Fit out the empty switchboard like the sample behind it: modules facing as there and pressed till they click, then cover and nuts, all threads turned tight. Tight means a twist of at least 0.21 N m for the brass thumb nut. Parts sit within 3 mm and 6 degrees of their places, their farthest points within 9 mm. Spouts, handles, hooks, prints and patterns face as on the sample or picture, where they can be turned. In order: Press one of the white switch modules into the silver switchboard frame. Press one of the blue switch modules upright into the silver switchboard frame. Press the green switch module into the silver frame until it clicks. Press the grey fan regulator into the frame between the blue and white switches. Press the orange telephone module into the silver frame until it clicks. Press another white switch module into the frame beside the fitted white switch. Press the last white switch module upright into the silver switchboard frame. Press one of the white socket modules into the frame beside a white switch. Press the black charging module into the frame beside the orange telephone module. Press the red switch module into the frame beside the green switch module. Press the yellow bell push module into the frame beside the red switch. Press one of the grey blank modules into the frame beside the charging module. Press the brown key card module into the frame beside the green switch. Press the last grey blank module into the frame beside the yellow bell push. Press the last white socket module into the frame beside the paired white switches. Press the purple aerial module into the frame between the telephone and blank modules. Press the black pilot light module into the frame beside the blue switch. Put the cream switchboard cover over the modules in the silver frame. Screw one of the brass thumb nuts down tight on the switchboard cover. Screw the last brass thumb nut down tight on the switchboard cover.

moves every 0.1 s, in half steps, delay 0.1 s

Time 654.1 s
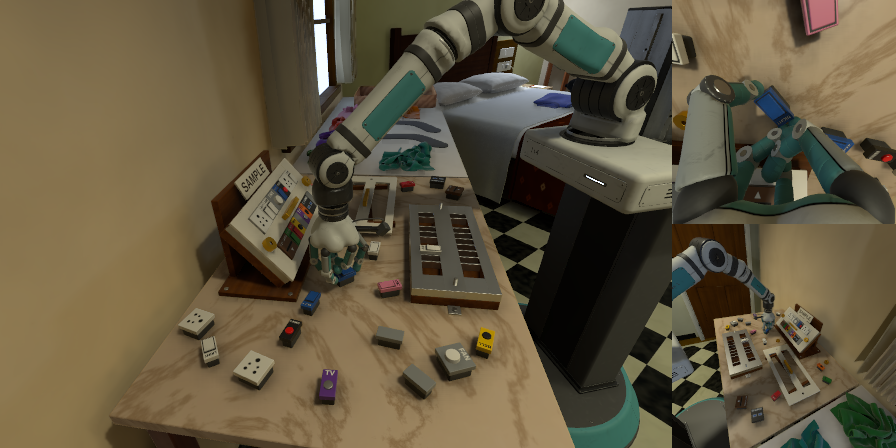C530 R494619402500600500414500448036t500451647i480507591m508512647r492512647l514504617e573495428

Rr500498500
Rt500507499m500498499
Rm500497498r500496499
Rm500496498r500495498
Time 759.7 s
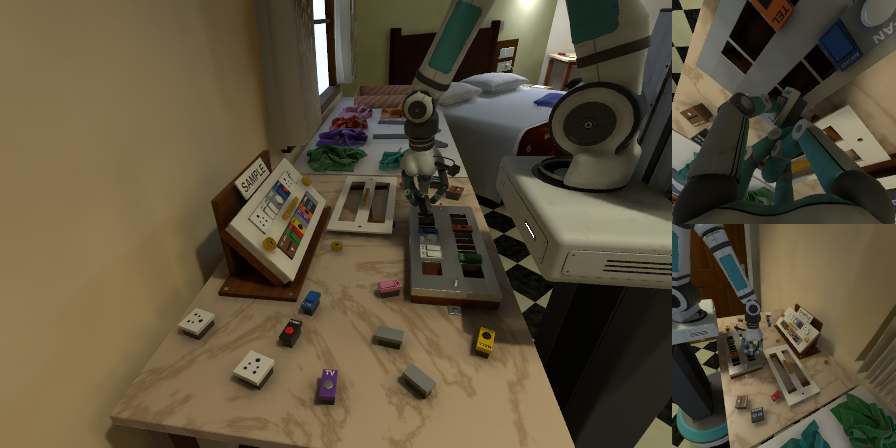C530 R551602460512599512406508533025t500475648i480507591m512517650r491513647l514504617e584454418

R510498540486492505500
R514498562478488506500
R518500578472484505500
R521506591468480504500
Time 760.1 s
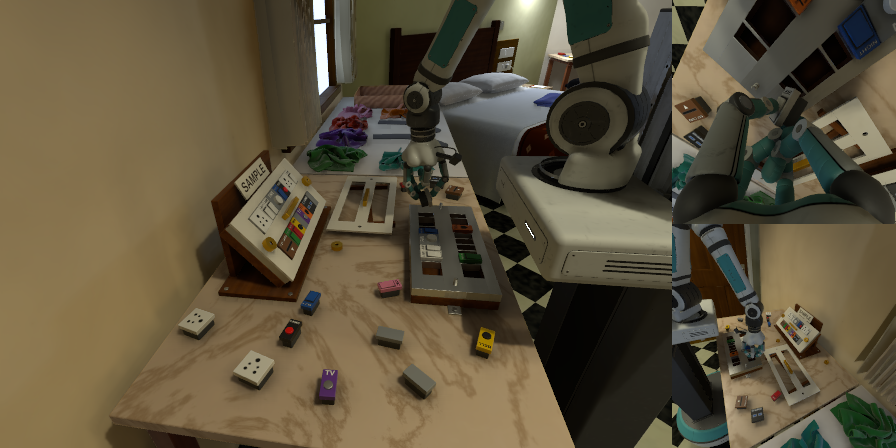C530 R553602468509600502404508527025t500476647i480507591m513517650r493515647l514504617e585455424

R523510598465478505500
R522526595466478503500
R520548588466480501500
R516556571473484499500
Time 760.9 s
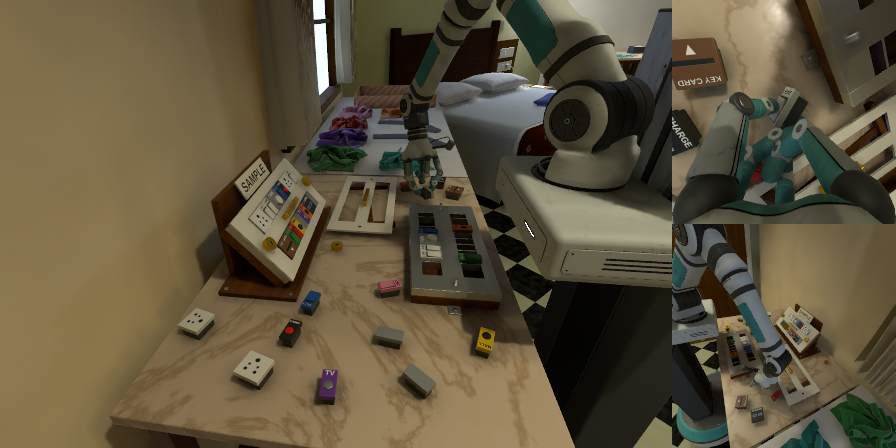C530 R560615499510592463401510499025t500476647i480507591m513517650r493515647l514504617e579480461

hold
R501498498500500500500
hold
hold
hold
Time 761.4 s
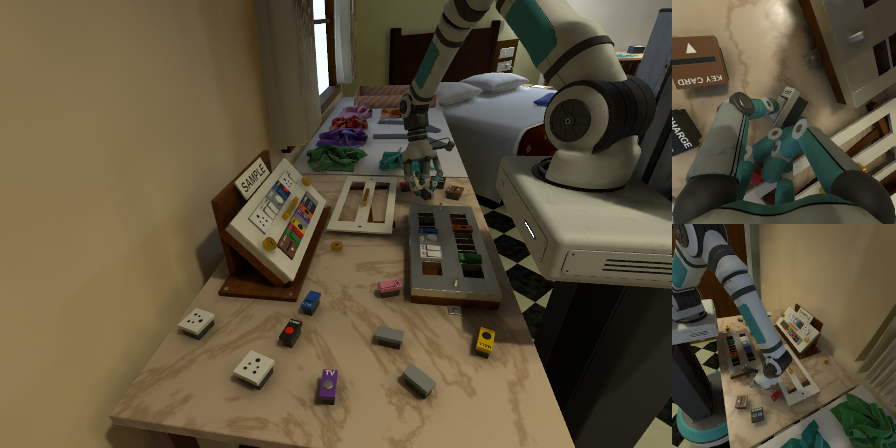C530 R560616499510592463401511498025t500476647i480507591m513517650r493515647l514504617e579480462

hold
R501496498
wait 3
R503510497
R503522497
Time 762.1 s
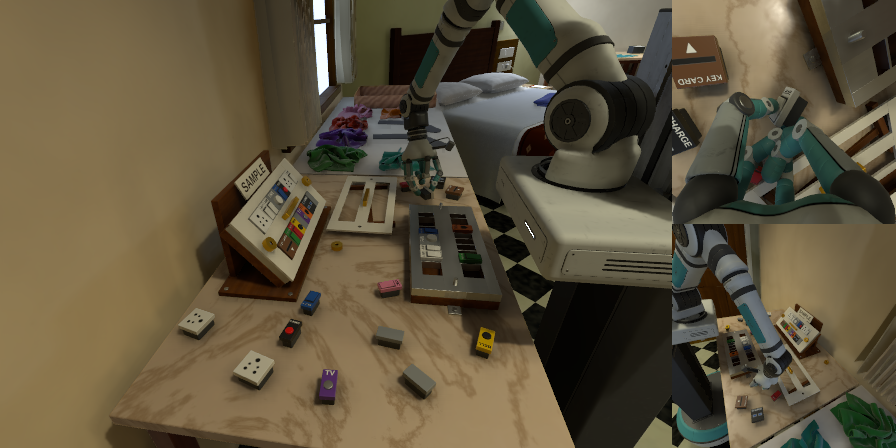C530 R560615499510592463401511498025t500476647i480507591m513517650r493515647l514504617e579480461

R501524498
R500520500
R501512498
R501504498
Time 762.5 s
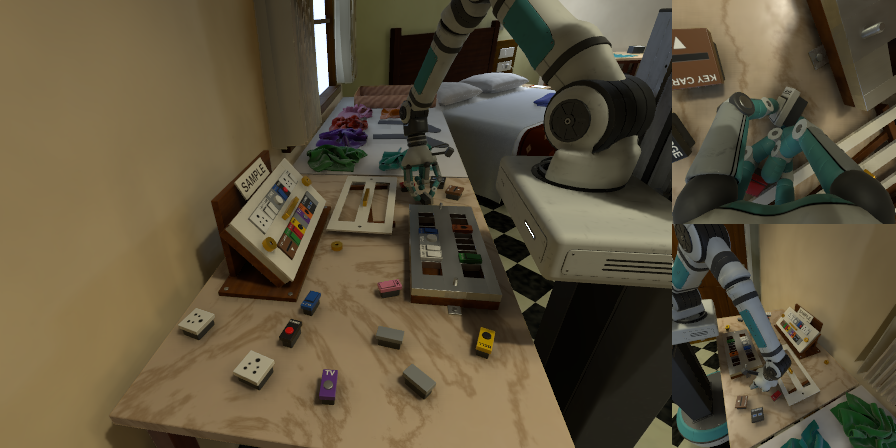C530 R560621499510592463401511498025t500476647i480507591m513517650r493515647l514504617e578483464

hold
hold
Rt500496499m502503500r498503500
hold
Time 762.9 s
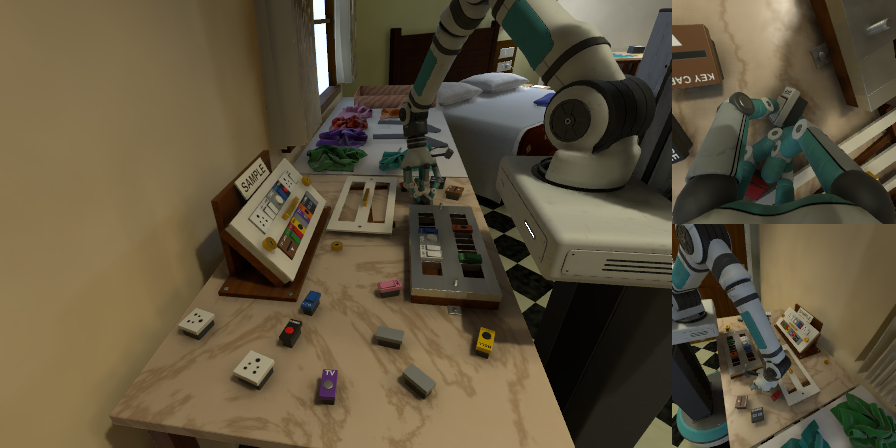C530 R560621499510592463401511498026t500476647i480507591m513517650r493515647l514504617e578483464

Rt500495499m501503500
Rt500495499m502503500r497503500
Rt500493500m502503500r497501500
Rt500492501m501501500r497500500
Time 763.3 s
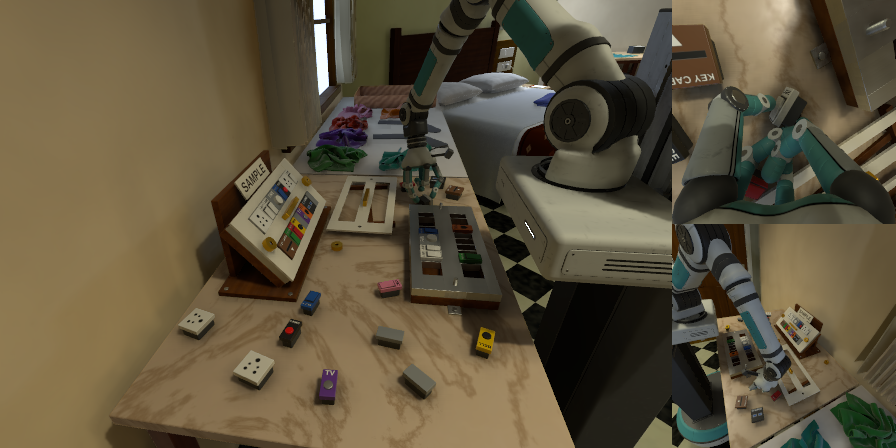C530 R560621499510592463401511498035t500469646i480507591m515521650r490518647l514504617e578483464

Rt500490501m500500499r498500500
Rt500491501
Rt500491501m499499499r499500500
Rt500491500m499498499
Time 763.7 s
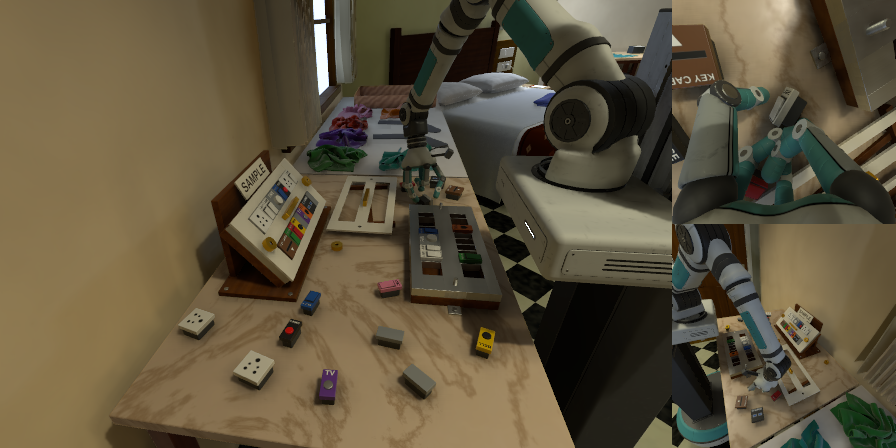C530 R560621499510592463401511498044t500458647i480507591m515521649r488518647l514504617e578483464

Rt500491500m499498499
Rt500491500
Rt500494500m499499499
R499492498m499499499
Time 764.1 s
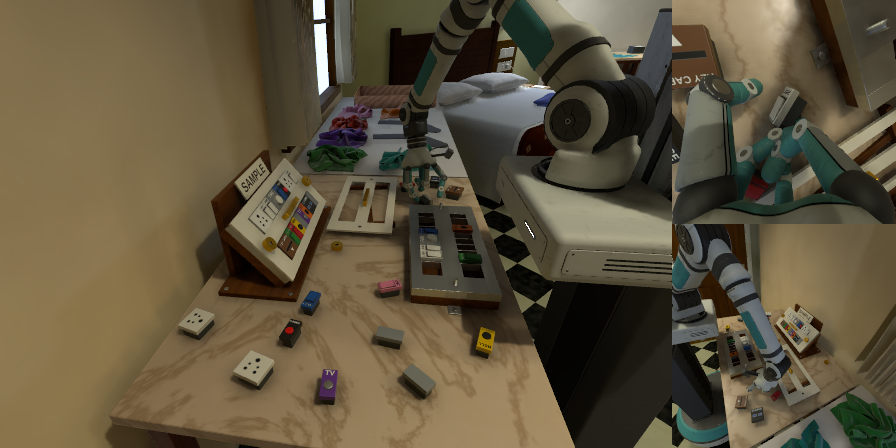C530 R560621499510592463401511498050t500447647i480507591m514519648r487518647l514504617e578483464

R497482497m499499499
R497472495
R499466498500502500500
R502472499498514501500m500500499
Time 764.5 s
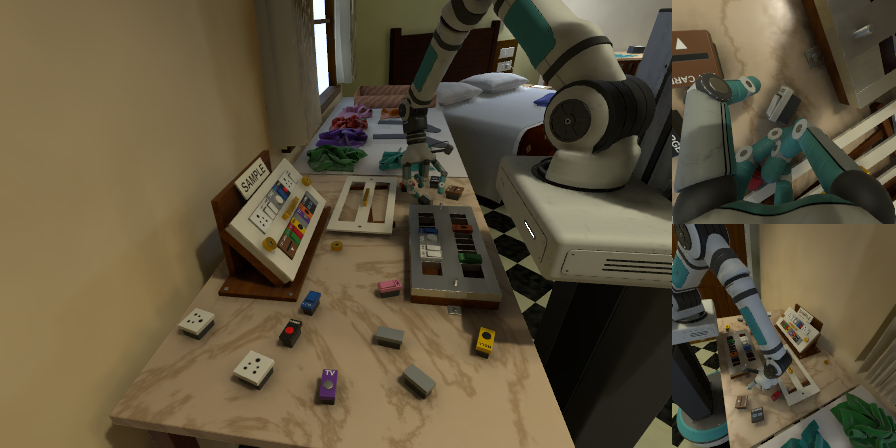C530 R560617499510592463401511499050t500445647i480507591m513518647r487518647l514504617e578481462

R506480500495528503500
R510482501495542505500
R512484501494554507500
R512488501494560509500
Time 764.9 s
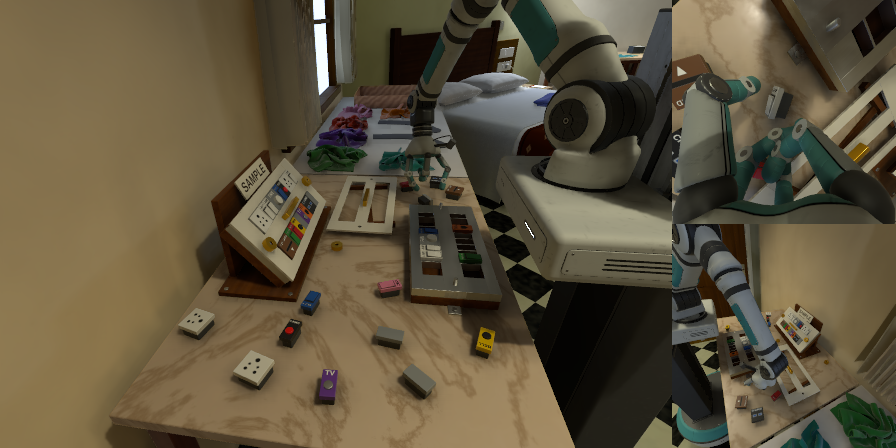C530 R560613499498591459403508524050t500445647i480507591m513518646r487518647l514504617e582479462

R512494501494564509500
R514498502495564509500
R515504500497564512500
R513506499497560512500
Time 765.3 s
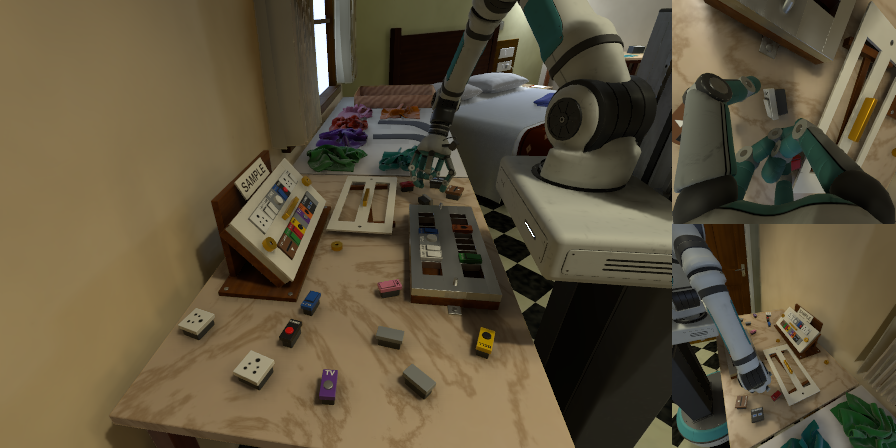C530 R562612500472588463425504566050t500445647i480507591m513518646r487518647l514504617e591476462

R511508499499554510500
R509508496500546506500
R507506496500538506500
R504504499501526504500
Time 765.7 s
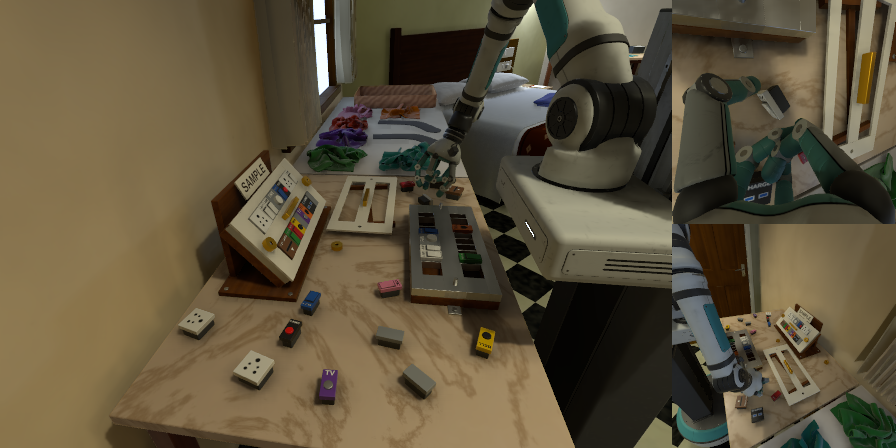C530 R564614500454586477457501590050t500445647i480507591m513518646r487518647l514504617e598474461

R502502499501516502500
R501500498
hold
hold
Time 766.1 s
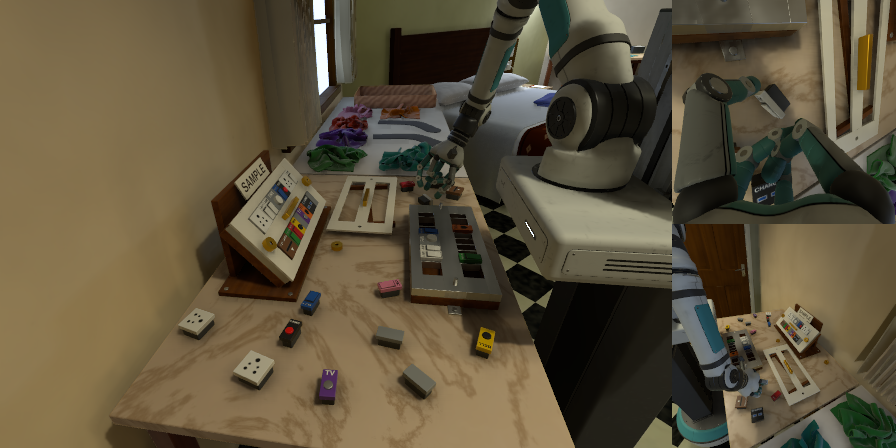C530 R564615500450585482466500594050t500445647i480507591m513518646r487518647l514504617e600473460

R489518495t500500499
R478534490
R480532490
R487520494
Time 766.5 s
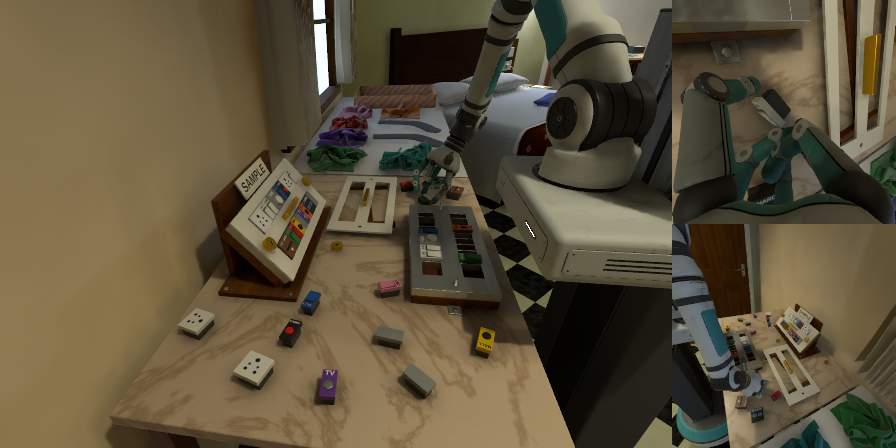C530 R561619499450585482466500594050t500445646i480507591m513518646r487518647l514504617e598476462

R495508496500500500500
hold
hold
Rt500505500m499498500r501498500
hold
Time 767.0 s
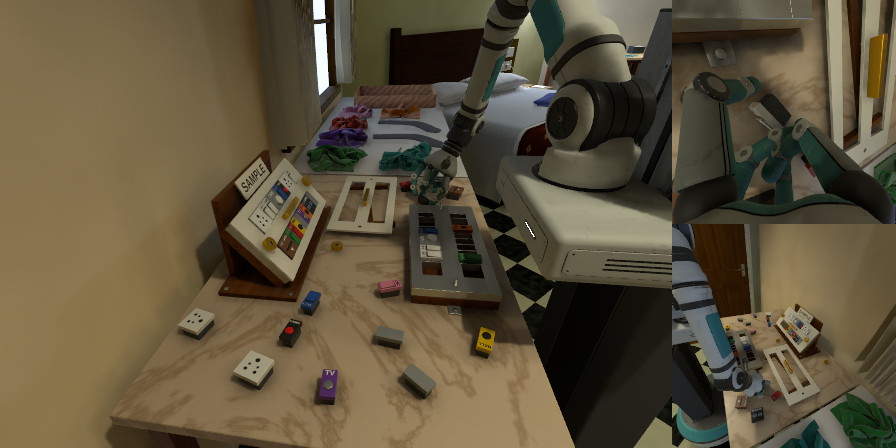C530 R560621499450585482466500594050t500445646i480507591m513518646r487518647l514504617e597478464

hold
Rt500504500m499498500r501498500
Rt500504500
Rm499498500r501498500
Rt500504500m499499500
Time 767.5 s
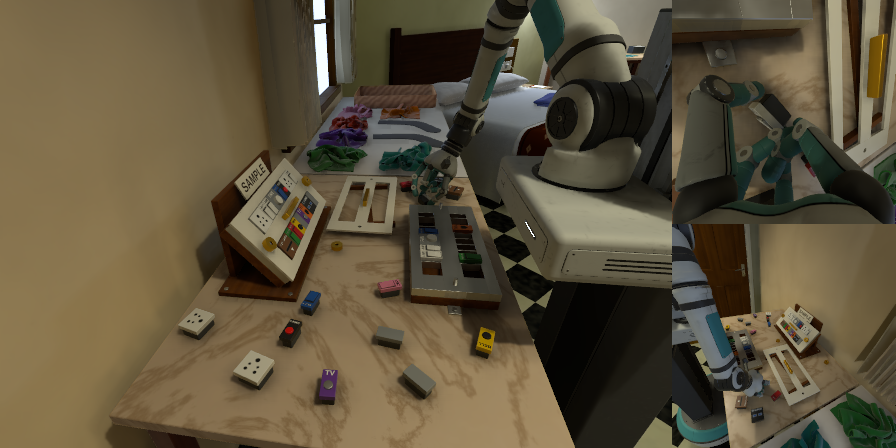C530 R560621499450585482466500594042t500452646i480507591m512516647r489515647l514504617e597478464

Rt500504500m499499500r501498500
Rt500504500m499499500
Rt500504500m499499500r501499500
Rt500504500m499499500r502499500
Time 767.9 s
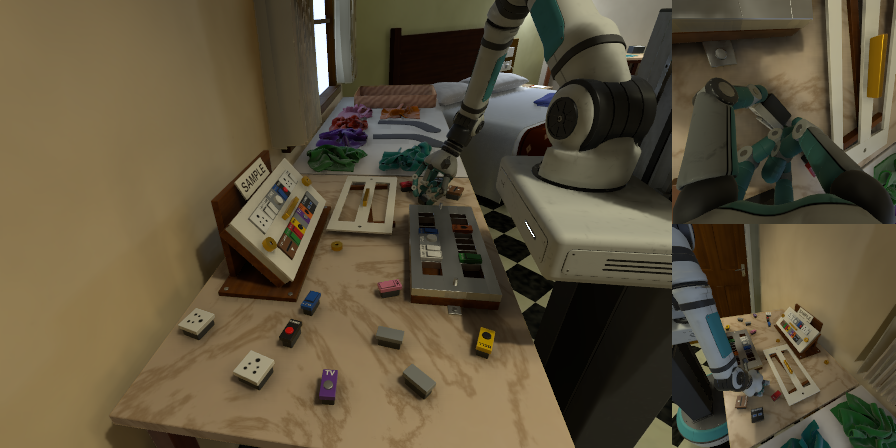C530 R560621499450585482466500594037t500456646i480507591m511514647r489514647l514504617e597478464

Rt500504500m499499500
Rt500504500m499498500r501498500
Rt500505500r500497500
Rt500506499m499498500r499496499
Rt500507498m499499500r500495498
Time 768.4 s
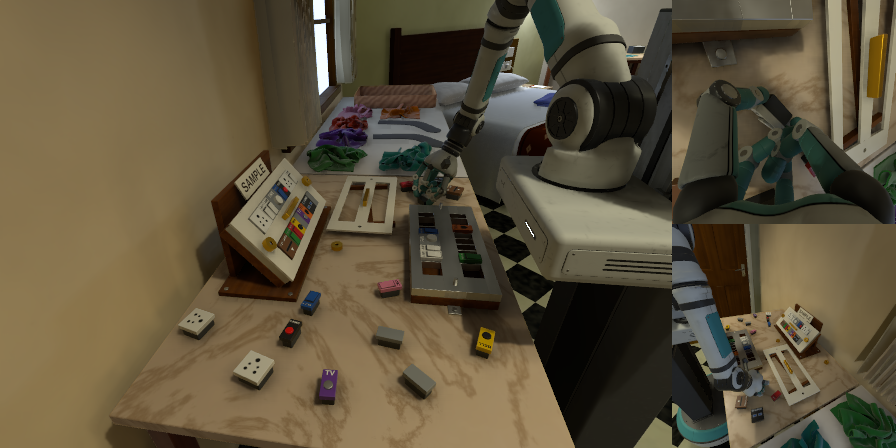C530 R560621499450585482466500594034t500459647i480507591m510513647r490515648l514504617e597477464

Rr500494498
Rm499499500
hold
hold
hold
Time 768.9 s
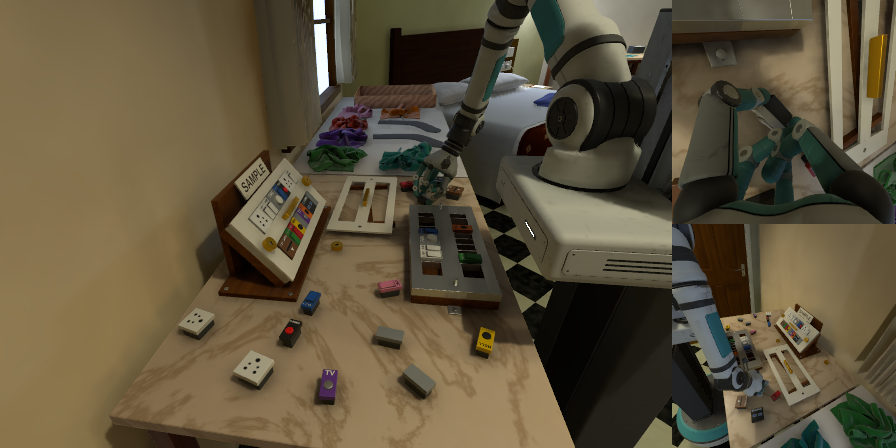C530 R560621499450585482466500594033t500460647i480507591m509512647r490516648l514504617e597477464

hold
R500486500
R498476499
R499480498502500494500
R499490498504500485500
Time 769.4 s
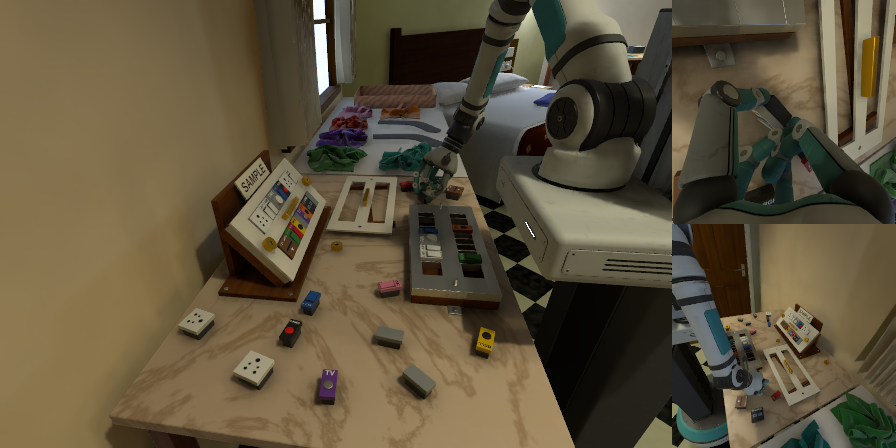C530 R560618499451585482466500594033t500460647i480507591m508512647r489516649l514504617e597476462

R497496497510500472500
R495496496514500462500
R493496494515500461500
R493496496515500461500
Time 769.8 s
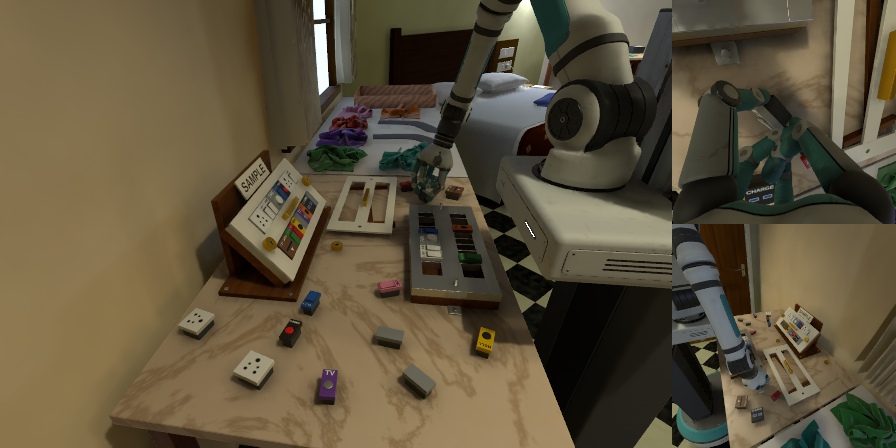C530 R560618499471595489466500594033t500460647i480507591m508512647r489516649l514504617e592471456

R495498496512500462500
R495498496512500462500
R494498498514500462500
R495498496514500462500
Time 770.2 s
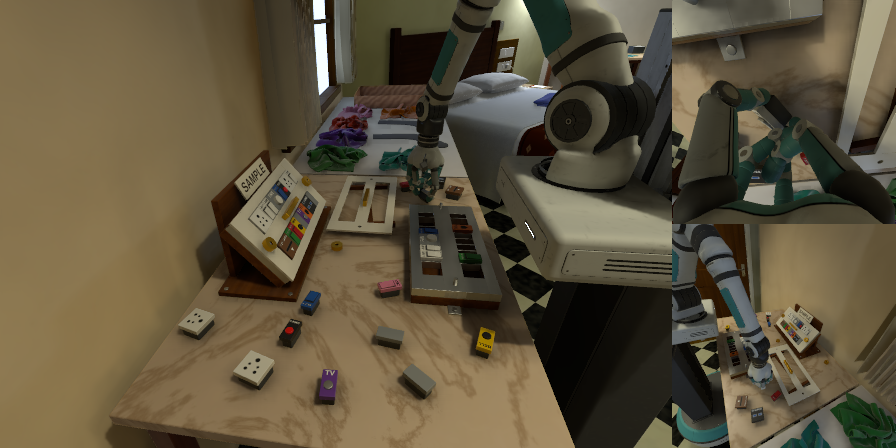C530 R559618499500600499466501594033t500460647i480507591m508512647r489516649l514504617e583469450

R495500495515502459500
R495500496516502455500
R494502498517500451500
R496502499517500453500
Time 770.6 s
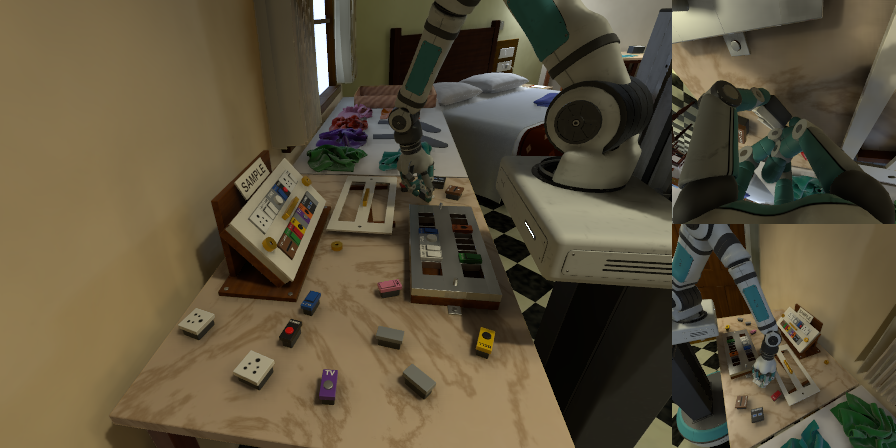C530 R559618498532594511466501594033t500460647i480507591m508512647r489516649l514504617e572471448

R496502499517500459500
R499500498512500470500
R501502498507500481500
R502508499
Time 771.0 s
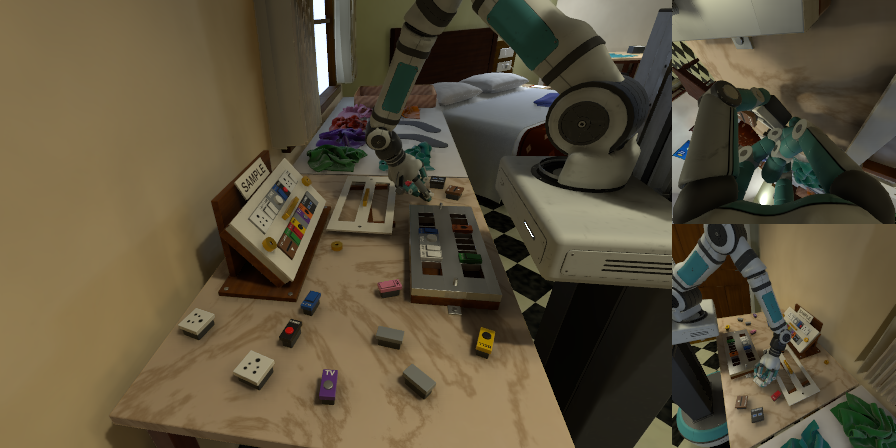C530 R558618499556580520466500594033t500460647i480507591m508512647r489516649l514504617e560479448

R501514498
R502514499
R502512499
R500510500
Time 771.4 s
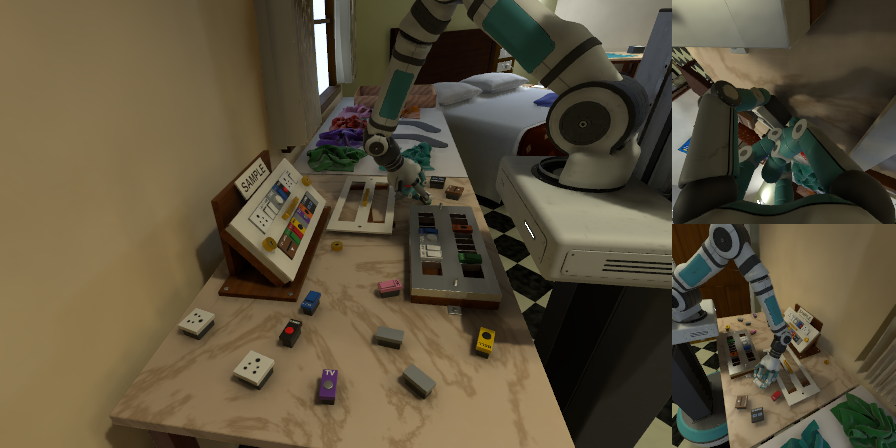C530 R559621498558579521466500594033t500460647i480507591m508512647r489516649l514504617e557482449

R500508500
R502506499
R502508499
Rt500504500r502496499
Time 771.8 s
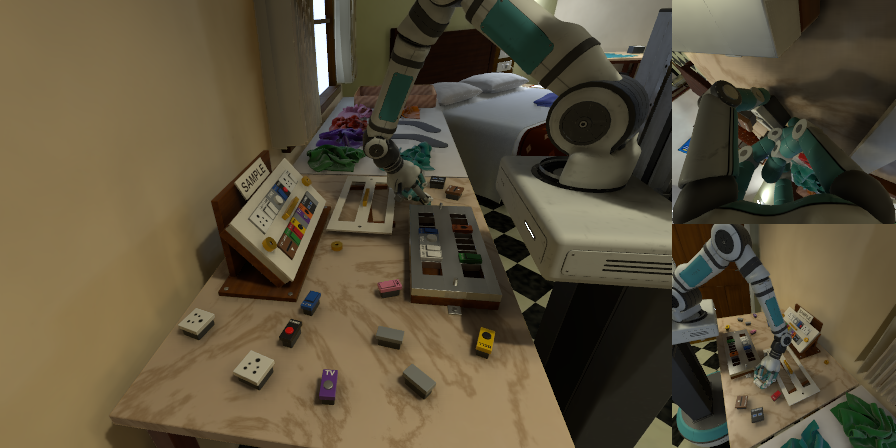C530 R558622498558579521466500594033t500460647i480507591m507512647r488515649l514504617e556484450

Rm503499500
Rt500505499
Rt500507499m503500501
Rt500495500m500500501r500499500
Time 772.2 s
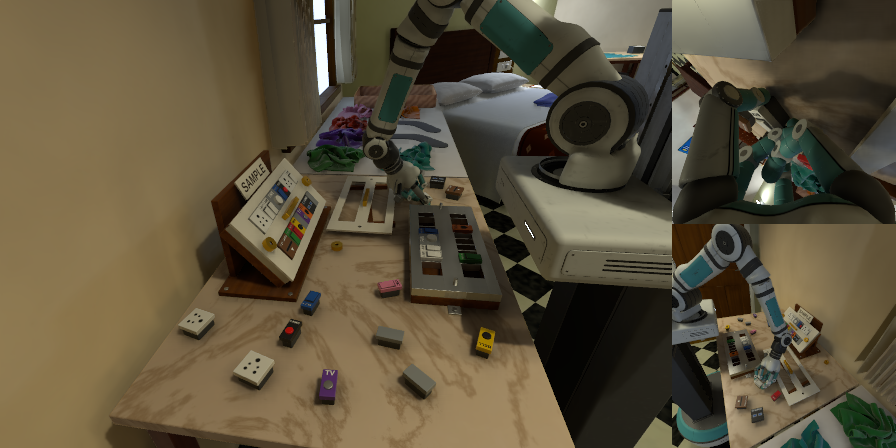C530 R558623499558579521466500594032t500461647i480507591m506512646r488515649l514504617e556484450

hold
Rt500494500r501499499
Rt500494500m501501500r500500499
Rt500493501
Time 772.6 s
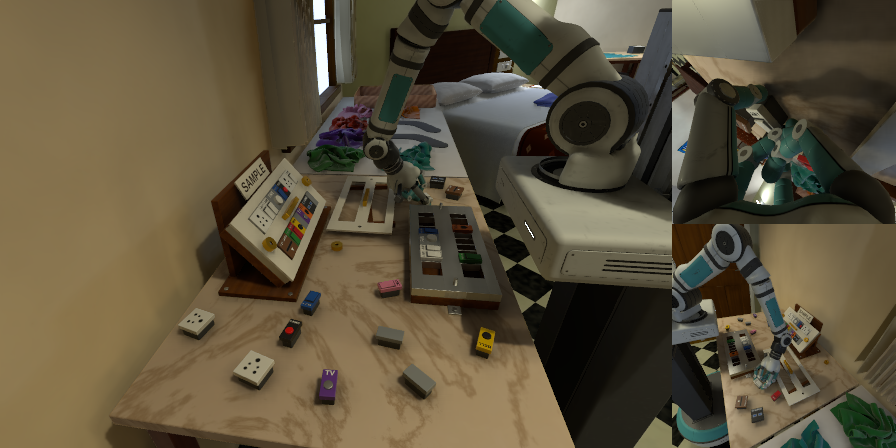C530 R558623499558579521466500594034t500455647i480507591m504511645r488514649l514504617e556484450

Rt500492501
Rt500492501r500500501
Rt500493501
Rt500494500
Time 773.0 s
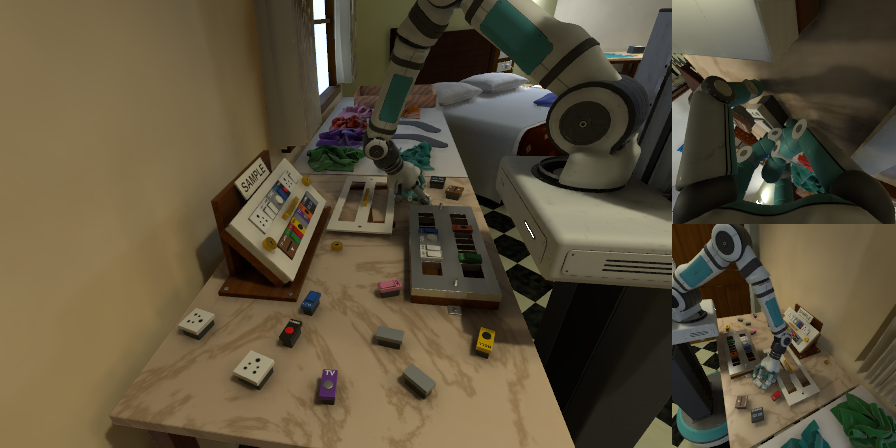C530 R558623499558579521466500594039t500448648i480507591m504511645r488515649l514504617e556484450

hold
Rt500497499
Rm501500501
hold
R502498501t500498500
